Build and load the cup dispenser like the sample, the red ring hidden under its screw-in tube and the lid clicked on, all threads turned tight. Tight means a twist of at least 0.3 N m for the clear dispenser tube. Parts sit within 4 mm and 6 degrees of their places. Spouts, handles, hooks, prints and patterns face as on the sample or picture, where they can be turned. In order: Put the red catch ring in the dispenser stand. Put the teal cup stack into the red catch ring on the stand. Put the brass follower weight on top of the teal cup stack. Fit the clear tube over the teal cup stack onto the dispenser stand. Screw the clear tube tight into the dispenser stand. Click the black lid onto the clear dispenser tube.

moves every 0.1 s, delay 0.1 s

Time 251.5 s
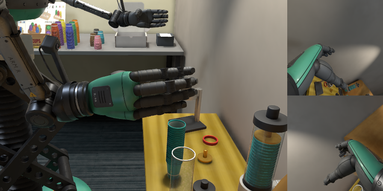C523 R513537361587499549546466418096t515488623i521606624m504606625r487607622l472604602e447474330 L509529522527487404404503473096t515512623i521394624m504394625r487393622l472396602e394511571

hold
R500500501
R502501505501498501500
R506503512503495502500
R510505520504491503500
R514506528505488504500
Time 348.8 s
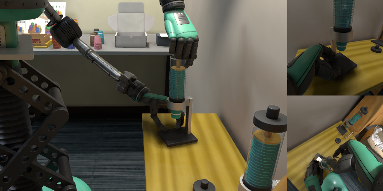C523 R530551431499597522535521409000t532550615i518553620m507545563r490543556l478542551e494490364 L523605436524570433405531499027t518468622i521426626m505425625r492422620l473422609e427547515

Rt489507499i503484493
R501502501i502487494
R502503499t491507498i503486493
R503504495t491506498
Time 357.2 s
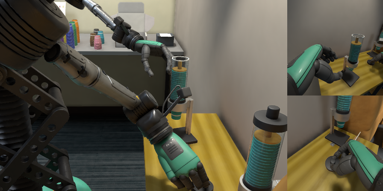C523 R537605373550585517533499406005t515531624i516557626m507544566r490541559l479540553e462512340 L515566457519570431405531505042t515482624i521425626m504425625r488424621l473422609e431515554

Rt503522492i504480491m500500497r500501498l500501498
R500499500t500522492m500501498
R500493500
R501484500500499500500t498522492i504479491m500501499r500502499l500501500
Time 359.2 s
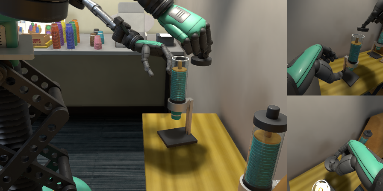C523 R537538415540585534566499425005t516531625i516557625m507546563r490544556l478542551e468498338 L515566457520570431405531505042t515482624i521425626m504425625r488424621l473422609e431515554

R476488536501493500500
R476501525501494500500
R483511513500496500500t500522492
R490514505
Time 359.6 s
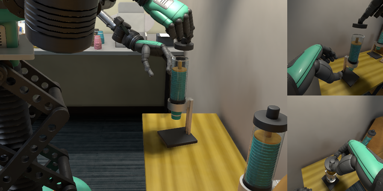C523 R528535429536585538573500431005t516531624i516557625m507546563r490544556l478542551e474509346 L515566457519570431405531505042t515482624i521425626m504425625r488424621l473422609e431515555

R496510500500499500500
hold
hold
R500500500
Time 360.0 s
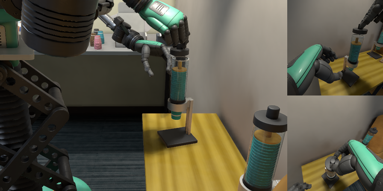C523 R526538429536585538574500432005t514531624i516557626m507546563r490544556l478542551e473510346 L515566457519570431405531505042t515482624i521425626m504425625r488424621l473422609e431515555

hold
hold
Rt504522493
hold
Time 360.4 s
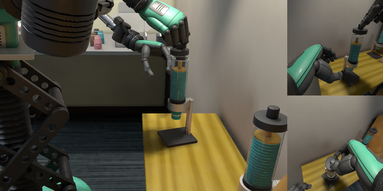C523 R526538429536585538574500432005t513531624i516557626m507546563r490544556l478542551e473510346 L515566457520570431405531505042t515482624i521425626m504425625r488424621l473422609e431515555

hold
R502504500501500501500
R503508500501500502500
R503510500
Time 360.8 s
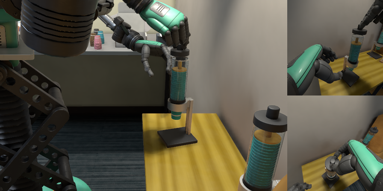C523 R527539429535585539574501432005t514531625i516557626m507546563r490544556l478542551e473510346 L515566457520570431405531505042t515482624i521425626m504425625r488424621l473422609e431515555

R502510500500500501500
R501509500
R500508500
hold
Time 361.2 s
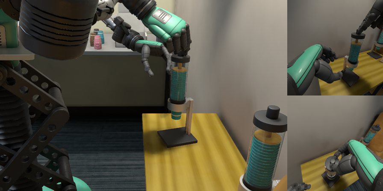C523 R527543429534586539574502432005t514531625i516557626m507546563r490544556l478542551e472511346 L515566457519570431405531505042t515482624i521425626m504425625r488424621l473422609e431515555

hold
hold
R500507500
R500513500
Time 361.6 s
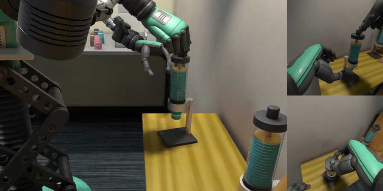C523 R527543429534586539574502432005t514531625i516557626m507546563r490544556l478542551e472511346 L515566457520570431405531505042t515482624i521425626m504425625r488424621l473422609e431515554

R500517500
R501520501
R501521501
R502520501
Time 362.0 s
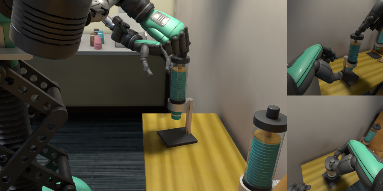C523 R527544429536584540574501432005t516532624i517557626m507546563r490544556l478542551e471511345 L514565457520570431405532505042t515482624i521425626m504425625r488424621l473422609e431515554

R502515501
R502509501
R502505501
R501501501499500502500
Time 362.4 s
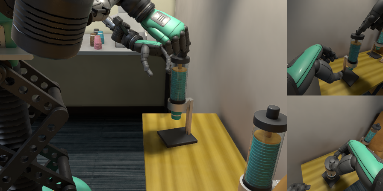C523 R527544429535585540574502432005t516531625i517557626m507546563r490544556l478542551e471511345 L514566457520570431405532505042t515482624i521425626m504425625r488424621l473422609e431515554

R501501501
hold
R500501501
hold
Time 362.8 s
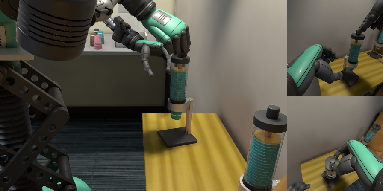C523 R527544429534586539574502432005t515531625i516557626m507546563r490544556l478542551e472511345 L515566457520570431405531505042t515482624i521425626m504425625r488424621l473422609e431515555

hold
Rt502511497i502489496 L496498504
Rt501500500i500500501 L491496508
R500500501t500499500i500501500 L487494512
Rt500499500i500501500 L484493513
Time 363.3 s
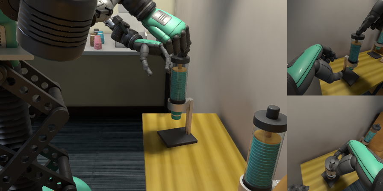C523 R527544429534586539574502432007t515530625i516558626m507546563r490544556l478542551e472511346 L513565459520570431405531505042t515482624i521425626m504425625r488424621l473422609e430514556

R501499501t500498500i500502499 L483493514
R500497500t500497499i500502499 L483493514
R500492500498500501500t500492499i499510499m500498503r500498504l501498502 L486494511
R501487500496500503500t500489500i499515500m500499504l500499503 L490496508
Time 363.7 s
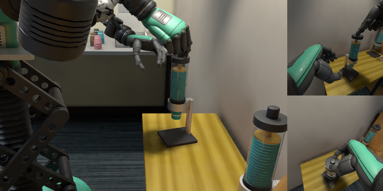C523 R527543429533586539574502432010t515528625i516560625m507545563r490544556l478542551e472511346 L507562464520570431405532505042t515482624i521425626m504425625r488424621l473422609e423512562

R502479499494500505500t500486500i499517500m500499507r500498507l501498505 L494498504
R504474495493500507500t500484500i499517500m499500506r500500504l500499504e514496509
R507476481494500506500t500485500i500515500m499500506r500500503
R512483466t500492500m500500504r500500502l500500502
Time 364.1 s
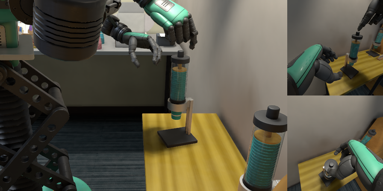C523 R528536428528590533574502432034t515512624i515580625m507544570r490541562l478540556e476512349 L504561467520570431405532505042t515482624i521425626m504425625r488424621l473422609e420511564

R514490457498500501500m500500503
R514493457r500500502l501500502
R512495464
R510496471r500499501
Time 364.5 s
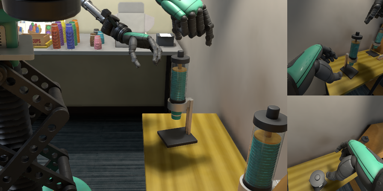C523 R533531413525592530574502432047t515504624i515589625m506544574r490541564l478539558e469495338 L504561466520570431405531505042t515482624i521425626m504425625r488424621l473422609e420511564

R507497479r500499501l500500501
R505498485
R503498492
hold
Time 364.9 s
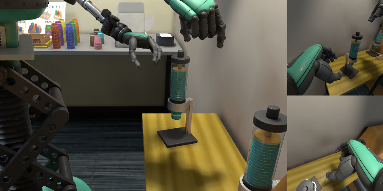C523 R536530405525592530574501432047t515504624i515589625m506544574r490540566l479539559e461478334 L504561467520570431405531505042t515482624i521425626m504425625r488424621l473422609e420511564

hold
hold
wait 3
R499501500
hold
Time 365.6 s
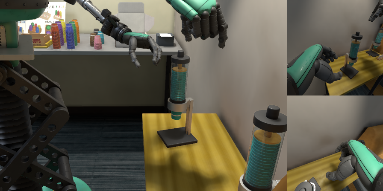C523 R537529403525592530574501432047t515504624i515589625m506544574r490540566l479539560e461477334 L504561466520570431405531505042t515482624i521425626m504425625r488424621l473422609e420511564

hold
hold
hold
hold
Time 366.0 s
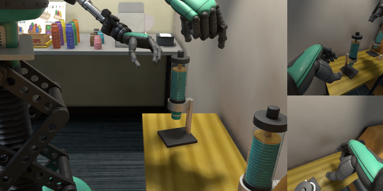C523 R536530403525592530574501432047t515504624i515589625m506544574r490540566l479539560e460477334 L504561466520570431405531505042t515482624i521425626m504425625r488424621l473422609e420511564

hold
hold
hold
hold
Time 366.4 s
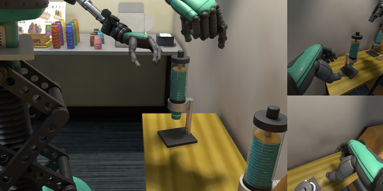C523 R536530403525592530574501432047t515504624i515589625m506544574r490540566l479539560e460477334 L504561466520570431405531505042t515482624i521425626m504425625r488424621l473422609e420511564

done
